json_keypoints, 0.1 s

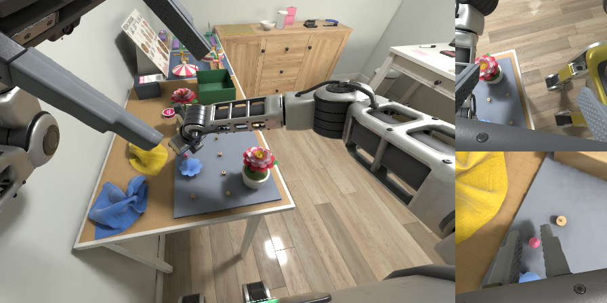R 528 79 52, 39 33 -86, 64 -77 0, 22. L 268 12 419, -13 -63 -76, -91 38 -17, 110. Base. Camera 117 -12 493, 65 -10 -76, -15 -99 0
{"right": {"points": [481.1, 39.3, 155.3, 514.5, 95.5, 52.5, 541.8, 63.1, 52.4]}, "left": {"points": [283.3, 88.4, 511.0, 208.8, 37.4, 408.6, 327.0, -12.5, 430.1]}, "base": [0.0, 0.0, 0.000]}

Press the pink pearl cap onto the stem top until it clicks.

{"right": {"points": [480.0, 39.5, 139.4, 513.6, 95.8, 36.6, 540.9, 63.2, 36.5]}}
